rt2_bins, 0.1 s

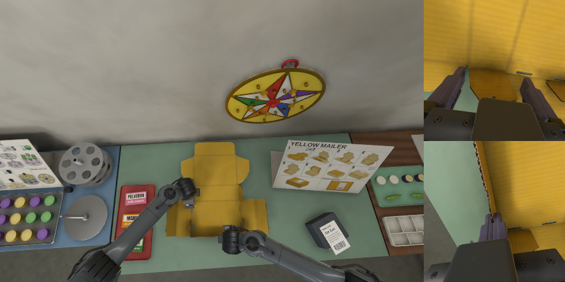R 152 -70 65, 0 0 -100, 100 2 0, 3. L 326 97 47, 0 0 -100, -100 -2 0, 94. Base. Head 0 69. Camera 216 0 1032, 36 0 -93, 0 -100 0

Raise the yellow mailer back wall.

0 128 128 128 128 128 128 255 125 128 132 128 128 128 1 128 128 128 128 128
